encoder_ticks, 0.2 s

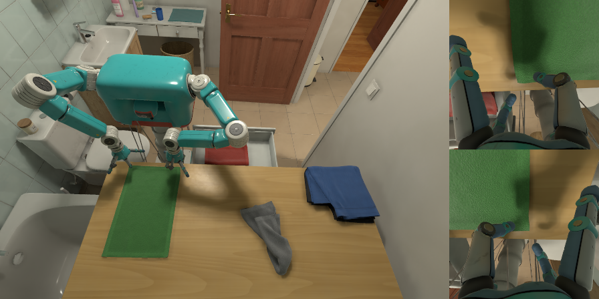R joints 123 30 -128 126 91 -30 -117, 320 -98 895, 4 6 -100, -71 -71 -7, 44, tips 0 -29 123, 96 0 109, 0 29 123, -96 0 109. L joints 77 53 -83 133 -105 78 53, 317 152 895, 5 -5 -100, 71 -70 7, 44, tips 0 29 123, 97 0 108, 0 -29 123, -96 0 109. Torso joints 450. Base. Camera 884 380 1881, -57 2 -82, -3 100 4
3446,2384,594,3482,3081,1707,719,44,0,-29,123,96,0,109,0,29,123,-96,0,109,2918,2647,1104,3560,850,2931,2648,44,0,29,123,97,0,108,0,-29,123,-96,0,109,450,0,0,2048

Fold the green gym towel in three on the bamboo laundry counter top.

3442,2379,593,3479,3074,1708,725,45,0,-30,123,96,0,109,0,30,123,-96,0,109,2915,2646,1102,3559,845,2929,2647,44,0,30,123,97,0,108,0,-29,123,-96,0,109,450,0,0,2048
